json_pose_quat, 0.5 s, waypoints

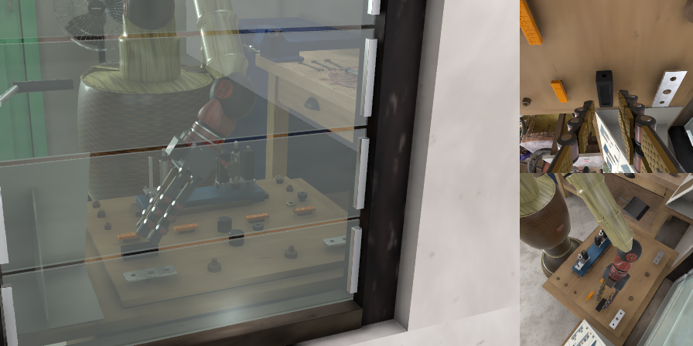R 667 -217 76, -4 -57 -82, 100 -7 0, 31. Base. Camera 1772 -566 596, -83 43 -34, 45 89 2
{"arm": {"position": [0.667, -0.217, 0.076], "rotation": [0.205, 0.698, 0.649, -0.220], "gripper": 0.031}, "base": [0.000, 0.000, 0.000]}

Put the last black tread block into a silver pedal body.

{"arm": {"position": [0.665, -0.217, 0.046], "rotation": [0.205, 0.696, 0.652, -0.220]}}
